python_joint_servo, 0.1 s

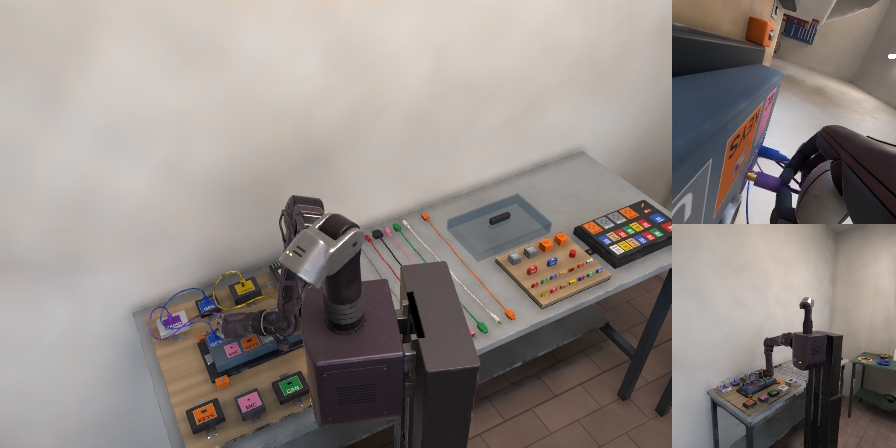R joints 28 79 -100 120 -54 -80 68, 340 -393 86, 51 -76 -40, 85 50 15, 0, tips 12 32 90, 15 46 93, 6 38 53, -8 36 47, -18 35 43. Torso joints 770. Base. Camera 87 679 1311, -4 -75 -65, -99 10 -6
arm.servo_j([0.481, 1.382, -1.740, 2.088, -0.945, -1.402, 1.181])
arm.gripper.move(0.000)
arm.move_thumb(0.012, 0.032, 0.090)
arm.move_index(0.015, 0.046, 0.093)
arm.move_middle(0.006, 0.038, 0.053)
arm.move_ring(-0.008, 0.036, 0.047)
arm.move_little(-0.018, 0.035, 0.043)
torso.move(0.770)
base.move(0.000, 0.000, 0.000)

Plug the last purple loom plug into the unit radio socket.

arm.servo_j([0.341, 1.356, -1.605, 2.053, -0.972, -1.401, 1.201])
arm.move_thumb(0.016, 0.043, 0.084)
arm.move_index(0.019, 0.033, 0.085)
arm.move_ring(-0.009, 0.036, 0.047)
arm.move_little(-0.018, 0.035, 0.044)
